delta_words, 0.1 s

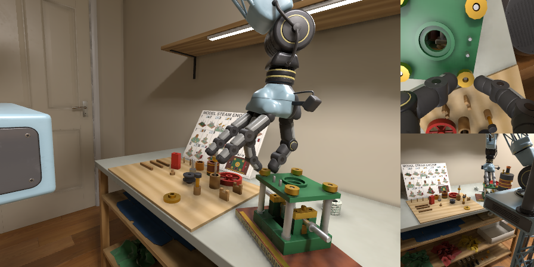R 156 124 435, -9 100 -3, -94 -9 -32, 21, tips 0 -25 176, 30 126 155, 0 19 177, -30 126 155. Camera 1096, 1 15 99, 100 -5 0

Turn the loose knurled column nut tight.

R up 2 ccw 17 open 5t500497500i500500500m500503500r500499500
